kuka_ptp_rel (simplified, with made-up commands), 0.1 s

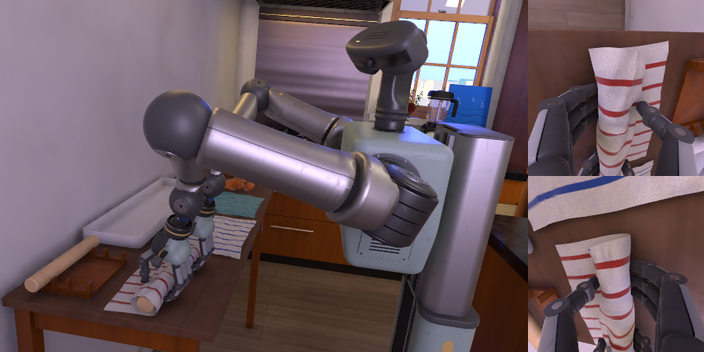R joints 113 18 -123 113 -60 -4 7, 514 -90 32, 25 -3 -97, -96 10 -25, 43, tips 0 -32 146, 23 28 147, 0 28 147, -23 29 147. L joints 110 18 -120 110 -60 -5 -6, 531 60 33, 27 -3 -96, 96 -10 27, 55, tips 0 40 145, 23 -34 147, 0 -33 147, -23 -33 147. Torso joints 684. Base. Camera 210 829 545, 12 -96 -27, -99 -14 8

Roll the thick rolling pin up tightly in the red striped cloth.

R: PTP_REL {A1 -0.03, A2 -0.16, A3 -0.03, A4 0.26, A5 -0.10, A6 -0.55, A7 0.41}
R: GRIP(27.5)
R: SET_thumb({thumb_x 0.0, thumb_y 7.5, thumb_z -2.6})
R: SET_index({index_x 0.0, index_y -4.1, index_z -1.3})
R: SET_middle({middle_x 0.0, middle_y -4.2, middle_z -0.3})
R: SET_ring({ring_x 0.0, ring_y -4.3, ring_z -0.8})
L: PTP_REL {A1 -0.01, A2 0.12, A3 -0.06, A4 0.63, A5 0.09, A6 -0.88, A7 0.41}
L: GRIP(37.2)
L: SET_thumb({thumb_x 0.0, thumb_y -3.2, thumb_z 0.0})
